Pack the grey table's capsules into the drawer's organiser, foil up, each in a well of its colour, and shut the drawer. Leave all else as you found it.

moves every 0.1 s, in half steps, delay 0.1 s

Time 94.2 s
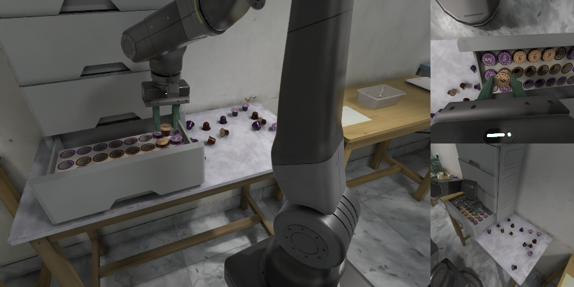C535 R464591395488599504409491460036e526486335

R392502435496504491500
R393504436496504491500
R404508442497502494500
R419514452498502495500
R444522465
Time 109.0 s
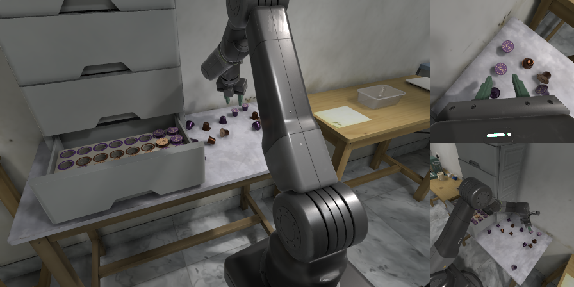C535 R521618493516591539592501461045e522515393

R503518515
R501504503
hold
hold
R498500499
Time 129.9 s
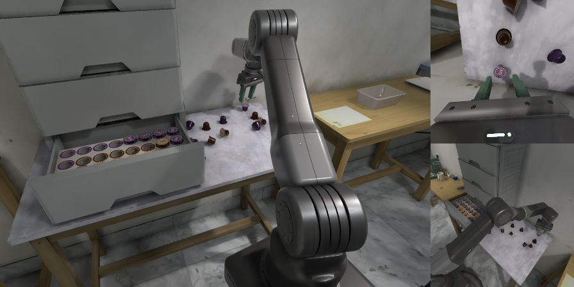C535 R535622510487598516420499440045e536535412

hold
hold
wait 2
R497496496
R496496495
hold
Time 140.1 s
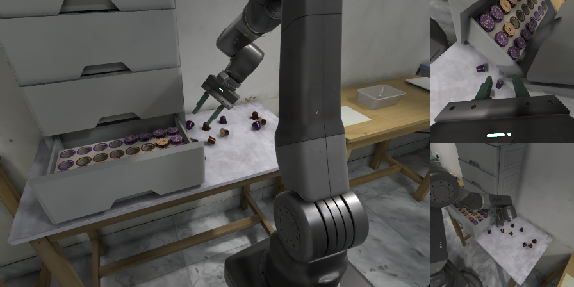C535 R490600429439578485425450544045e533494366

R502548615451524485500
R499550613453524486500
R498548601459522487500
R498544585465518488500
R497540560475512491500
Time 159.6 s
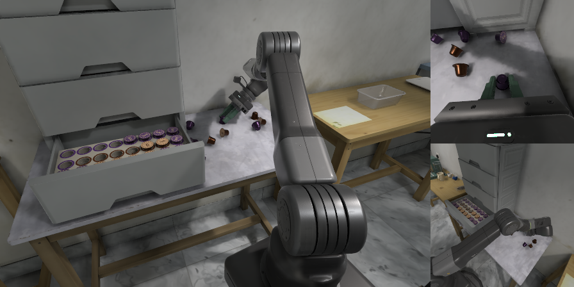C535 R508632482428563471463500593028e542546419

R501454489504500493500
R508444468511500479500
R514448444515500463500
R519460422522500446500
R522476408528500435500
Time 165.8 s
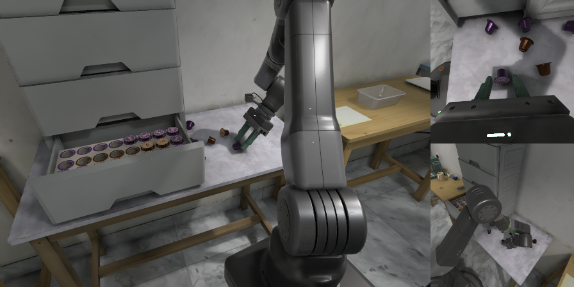C535 R522632434442579479466500594045e545510392

hold
hold
R501498498500500500490
hold
hold
R499500497
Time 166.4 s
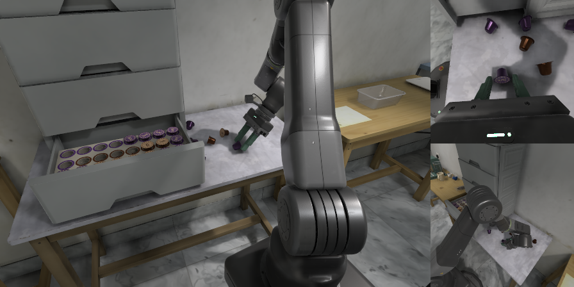C535 R522632434442579479466500594038e545510392

hold
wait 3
R496476495503498499500
R489450492506496497500
R474428481516492495500
R454420471527486492500
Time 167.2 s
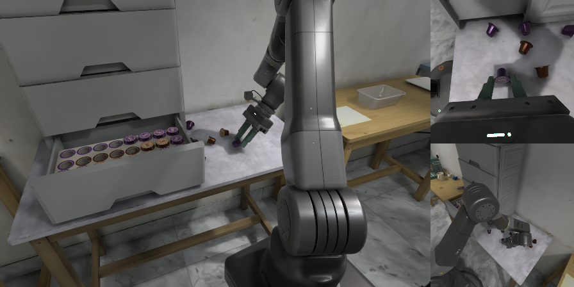C535 R521627434443580480465498594036e544507388

R435416461539478487500
R422416451547472484500
R413420447550468483500
R408426446549466481500
R402436450545466479500
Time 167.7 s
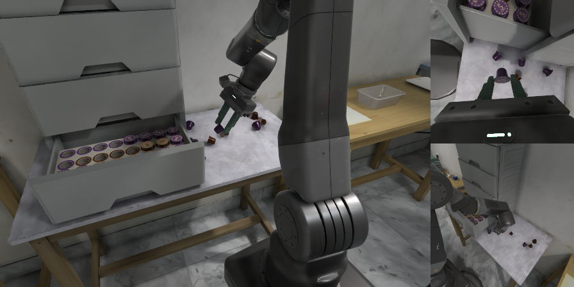C535 R501603421457590503441469574036e535487347

R396446453543466480500
R388458456539464478500
R384468458537464477500
R379480463533466477500
R377490464529468475500
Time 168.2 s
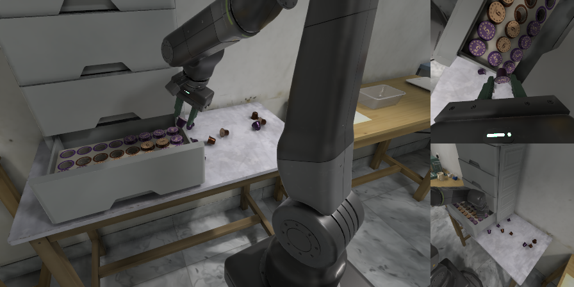C535 R474591410471592525416463540036e534485332

R375500467528468474500
R375506472525468475500
R377510475521470473500
R378512478520474470500
R390514480519478474500
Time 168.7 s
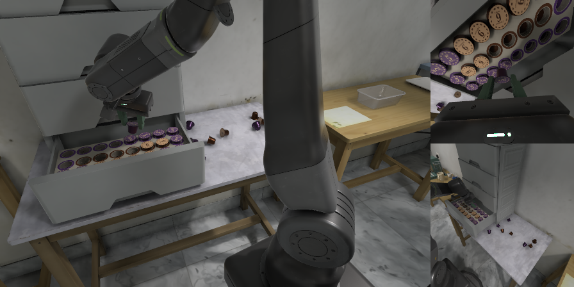C535 R440591402484590541402481505036e513490335

R407518482517480477500
R438524489513486484500
R463530494506492492500
R486520497502496496500
hold
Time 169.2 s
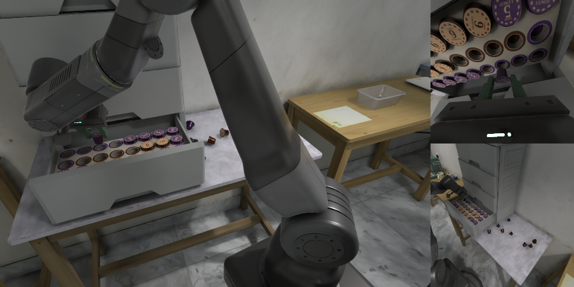C535 R417598398494586551401500489036e492499335

hold
hold
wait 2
R504498500
R505498503
hold
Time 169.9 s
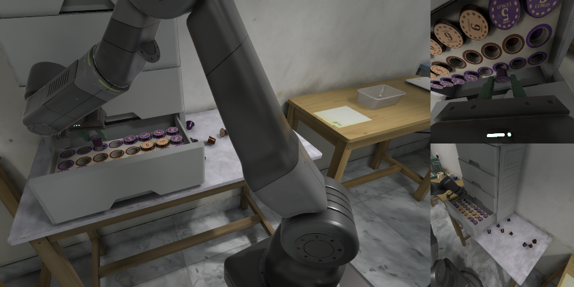C535 R417598398494586551401501488036e491500335

hold
hold
R503508499
R504516502501502503500
R504520502
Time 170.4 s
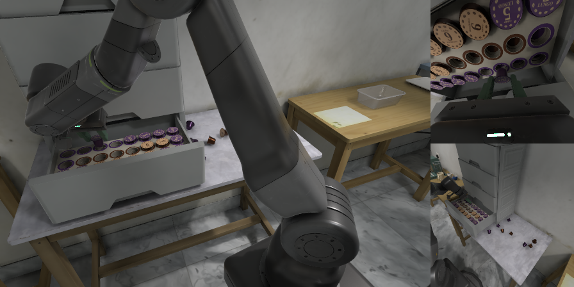C535 R417600398494586551401500489036e490500336

R504520497
R502514496
R501506498500500500509
R503502499
hold
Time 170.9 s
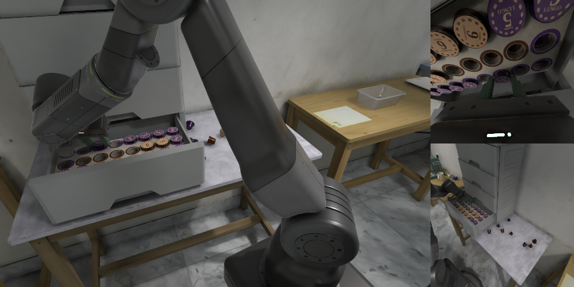C535 R417604398494586551401500489045e489501336

hold
hold
hold
R510476503
R523456508498498499500
R550452517497494501500
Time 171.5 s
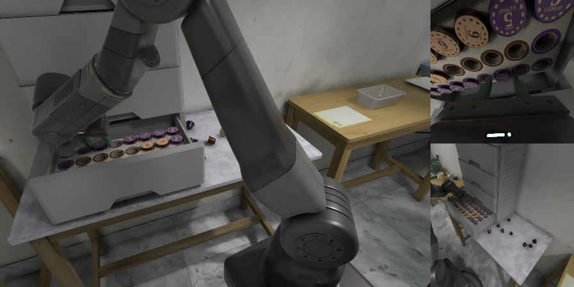C535 R418602398494586552401500489045e490500336

R578462528496490500500
R603476537495488502500
R617488540495488502500
R621496540497486501500
R621500542497486501500
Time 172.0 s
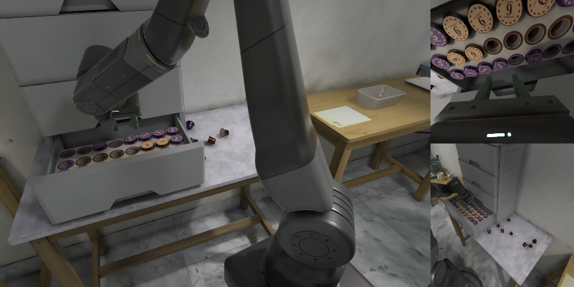C535 R440594406489588547402498480045e509491337

R619502545497486501500
R619504548498486499500
R617506553500486500500
R612508558502488501500
R609512563503488499500
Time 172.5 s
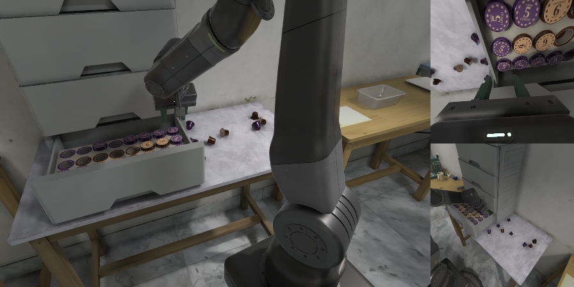C535 R472595419481588543406497466045e527486337

R606514568504488497500
R600516576505490498500
R594518580505490498500
R591522585505490498500
R588524590505492498500
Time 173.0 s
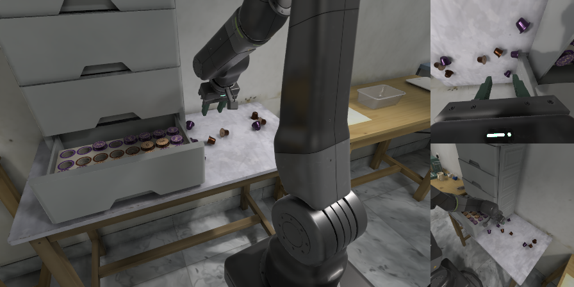C535 R500599438477587544410498456045e532487345

R582528594507492499500
R579530594506490501500
R575530597506490501500
R572532598506492501500
R571534597507492504500
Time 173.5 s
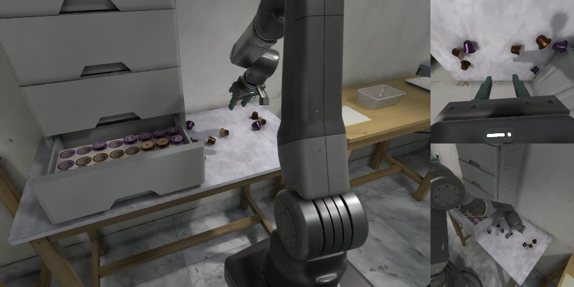C535 R523607464472584546414500448045e537495368

R570536594507490504500
R564536584507490504500
R551534570507492504500
R537532549507496504500
R522532530
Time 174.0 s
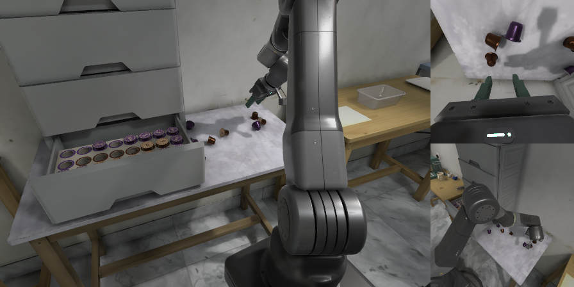C535 R541618490464580549419500441045e548511393

R511518513
hold
R499498497
R499498497500498500500
hold
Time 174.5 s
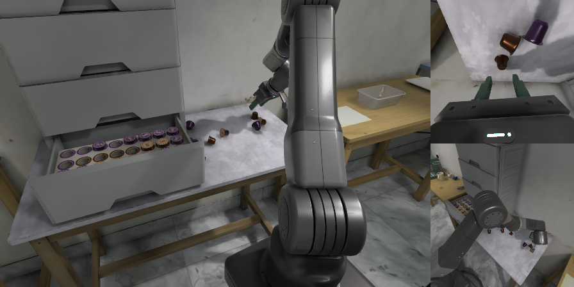C535 R544622493464579550419500441045e549513395

hold
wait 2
R496498498
R495498497
hold
R499496497
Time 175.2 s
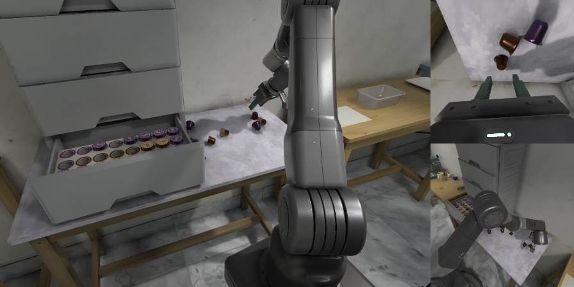C535 R543622493463579549420500440045e549513395

hold
hold
R499520497502502501500
R499540497
R501544498
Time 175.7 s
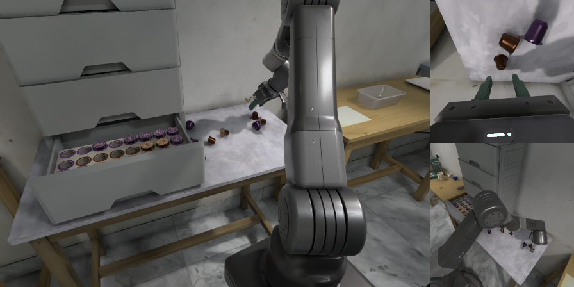C535 R543623493463579550419500441045e549514396

R501534498
R499522497
R499514497
R499506497
hold
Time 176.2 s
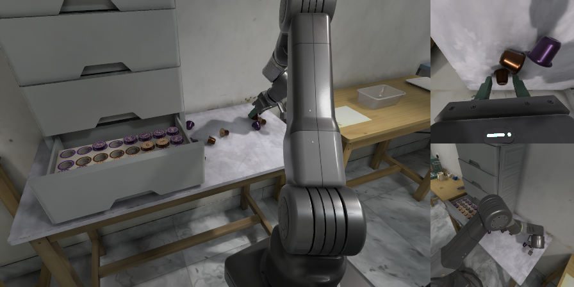C535 R543633493463579550419500441045e550518400

hold
R499498497500500500480
hold
hold
hold
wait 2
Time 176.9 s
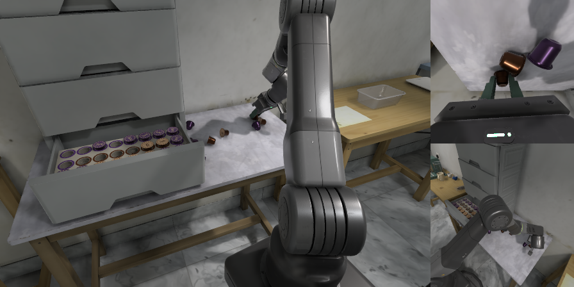C535 R543633493463579550419500441028e550518400

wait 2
R500476496499500497500
R498454490498498495500
R496444473489496487500
R495450454478496477500
R491460432469492465500
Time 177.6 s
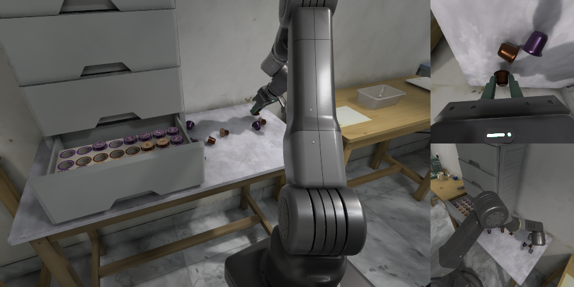C535 R543625490466582546420501440028e548513395

R488474412460490456500
R488482403453488452500
R488488399450488449500
R488492399449488448500
R487496398446490448500
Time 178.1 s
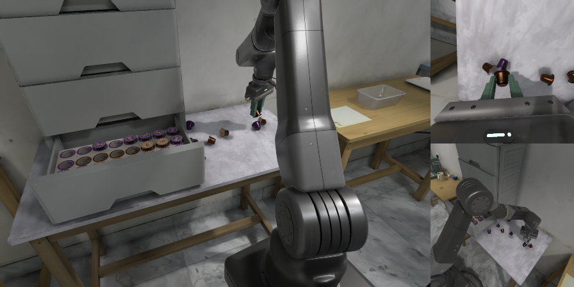C535 R540618465505600505429507430028e533506386

R487502398446490448500
R487506402447490451500
R491516420455494460500
R493528444469496472500
R496538469482498486500
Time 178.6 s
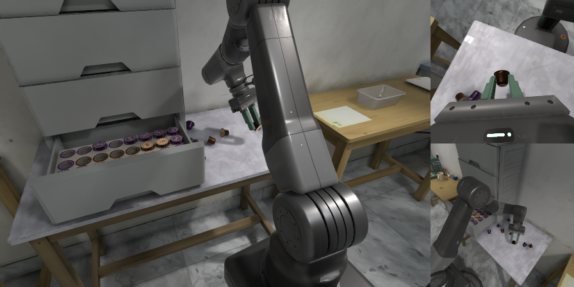C535 R537620441545582466437502422028e519514392

R499540488
R501534498
R501528498
R499520497
R499512497500500500517
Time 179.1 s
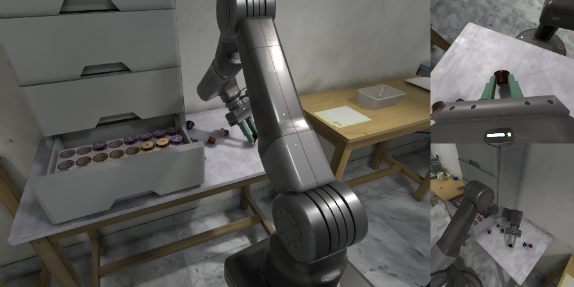C535 R537630439549579462438500422028e517520396

R500506500
R500502500
hold
hold
hold
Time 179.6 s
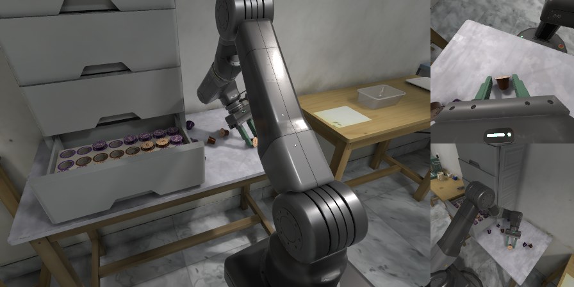C535 R537631439549579462438500422045e517520397

R501476498502500501500
R501454498503500506500
R500446496514500521500
R499450497524500536500
R501460498533498549500
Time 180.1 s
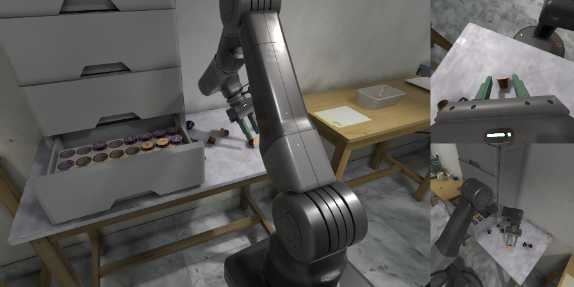C535 R537624439543584465438500422045e520513391

R501476498538498557500
R501488498541500558500
R498494499541500558500
R498496499541498556500
R501498498541498551500
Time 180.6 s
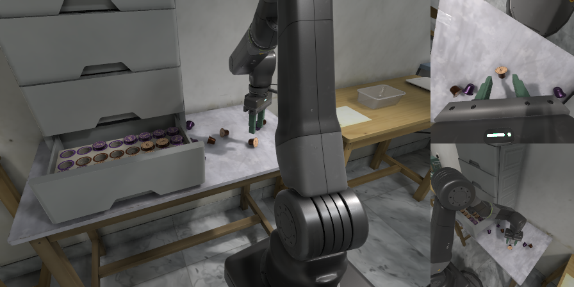C535 R537618439494600499440496420045e536496371

R501498498537500545500
R501500498532500538500
R498504499527500530500
R498508499522500523500
R498516499514498516500
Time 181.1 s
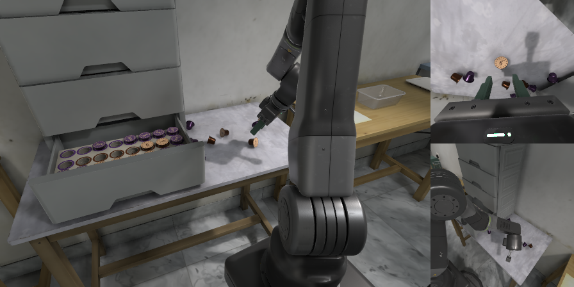C535 R537618439457585530441499419045e548493366

R500520500510498512500
R500514500
R499504497
hold
hold
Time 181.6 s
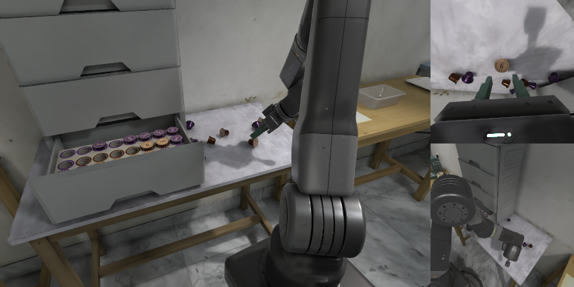C535 R537622439450579536442500419045e552496370

R497518496500504500500
R497536496500506500500
R499540497
R499532497
R498522499
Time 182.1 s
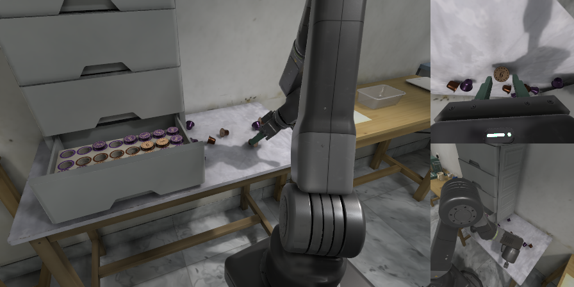C535 R537630438451579537440500420045e553499376

R498514499
hold
hold
R501500498501500498490
hold
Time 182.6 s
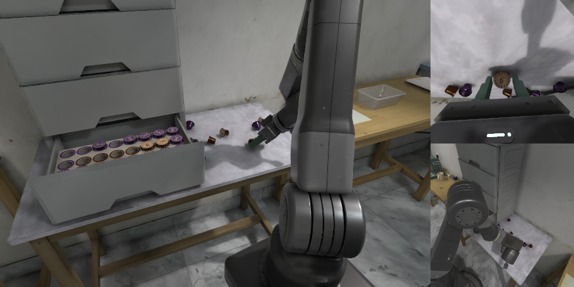C535 R537632439451579537440500420045e553500378

R499500497
hold
hold
hold
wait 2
R495476497
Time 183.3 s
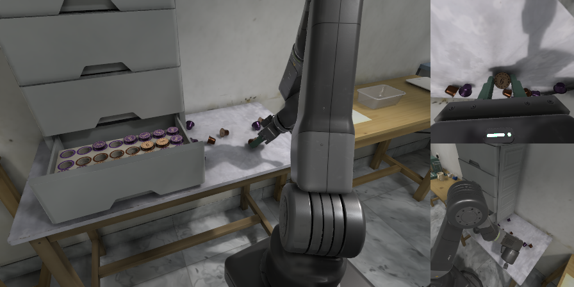C535 R537632438451579537440500420036e553500378

R489452494500498496500
R474434484499492488500
R455428474500488479500
R433428464501482473500
R419434457501478469500
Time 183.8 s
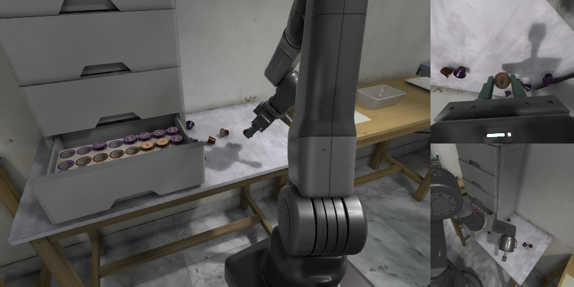C535 R529617435458584534446507416036e546492364

R414438454500476466500
R411442450501474464500
R409444449499474463500
R407446450499474463500
R406452452497472462500
